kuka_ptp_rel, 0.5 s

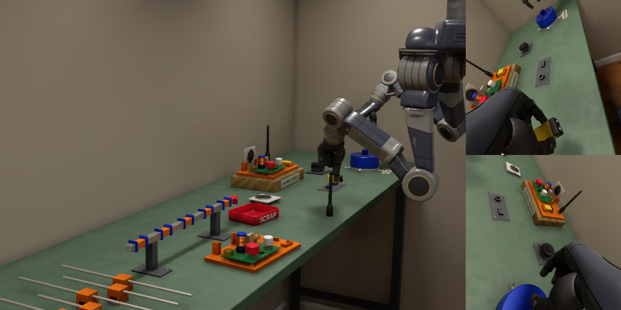R joints 85 45 -55 93 74 -97 -55, 403 -402 138, 0 0 -100, 70 71 0, 17, tips 15 25 124, 15 70 126, 6 43 74, -10 40 66, -21 39 59. L joints 74 1 -70 123 36 -104 -53, 339 119 95, 0 1 -100, -44 90 1, 11, tips 15 -27 124, 16 -62 125, 7 -45 63, -10 -42 57, -22 -42 51. Torso joints 622. Base. Camera -279 1996 533, 45 -87 -19, -89 -46 1

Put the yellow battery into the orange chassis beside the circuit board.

R: PTP_REL {A1 0.07, A2 0.07, A3 0.09, A4 -0.03, A5 0.13, A6 -0.10, A7 -0.06}
R: GRIP(16.3)
L: PTP_REL {A1 -1.48, A2 22.19, A3 8.97, A4 5.18, A5 22.92, A6 -3.00, A7 19.06}
L: GRIP(0.0)
